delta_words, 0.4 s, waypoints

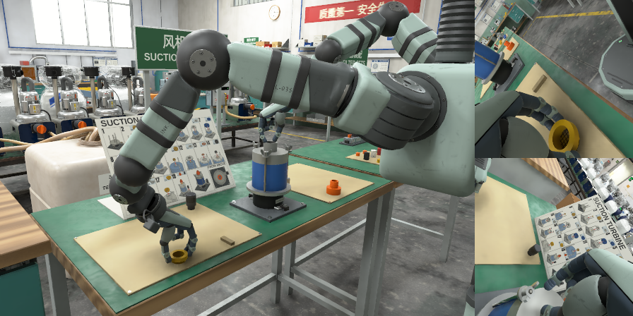R 94 198 955, -1 100 -1, -99 -1 13, 6, tips 3 26 102, 14 53 105, 5 38 53, -8 36 47. L -122 400 681, 0 100 0, -75 0 -66, 35, tips 13 -15 104, 20 -62 105, 5 -62 105, -8 -34 55. Base. Camera 416, 0 26 97, 100 -1 0

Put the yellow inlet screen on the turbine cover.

R right 72 away 54 cw 3 open 2t509498502i499501500m500499505r500499507 L up 3 away 1 tipaway 0 close 17t502478495i499511498m500510497r500500496 B500500500
